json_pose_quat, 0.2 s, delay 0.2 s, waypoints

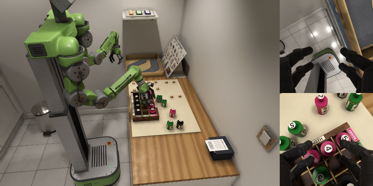R 522 -66 117, 41 -27 -87, -54 -84 1, 53, tips 18 -35 147, 18 34 147, -18 35 147, -18 -35 147. L 310 524 137, 0 -1 -100, 85 -52 0, 54, tips 18 35 147, 18 -35 146, -18 -35 146, -18 35 147. Base. Camera 277 -1020 992, 13 76 -63, 99 -17 0
{"right": {"position": [0.522, -0.066, 0.117], "rotation": [0.076, 0.927, -0.273, 0.245], "gripper": 0.053, "thumb": [0.018, -0.035, 0.147], "index": [0.018, 0.034, 0.147], "middle": [-0.018, 0.035, 0.147], "ring": [-0.018, -0.035, 0.147]}, "left": {"position": [0.310, 0.524, 0.137], "rotation": [0.002, 0.872, 0.489, -0.003], "gripper": 0.054, "thumb": [0.018, 0.035, 0.147], "index": [0.018, -0.035, 0.146], "middle": [-0.018, -0.035, 0.146], "ring": [-0.018, 0.035, 0.147]}, "base": [0.000, 0.000, 0.000]}

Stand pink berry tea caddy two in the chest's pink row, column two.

{"right": {"position": [0.578, -0.095, 0.117], "rotation": [0.034, 0.957, -0.130, 0.256], "thumb": [0.018, -0.034, 0.147], "middle": [-0.018, 0.034, 0.146], "ring": [-0.018, -0.034, 0.146]}, "left": {"rotation": [0.000, 0.873, 0.487, 0.004], "thumb": [0.018, 0.034, 0.147], "middle": [-0.018, -0.035, 0.145], "ring": [-0.018, 0.034, 0.145]}, "base": [0.000, 0.000, 0.001]}
